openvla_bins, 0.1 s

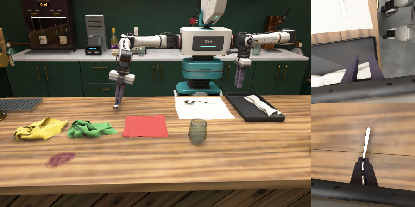R -208 -11 1267, -21 90 39, 97 23 0, 6. L 492 -110 1360, -1 91 40, -4 -40 91, 28. Base. Camera 1463, 1 -91 -40

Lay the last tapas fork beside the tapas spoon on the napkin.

131 122 126 128 133 130 0 128 128 128 128 128 128 55 128 128 128
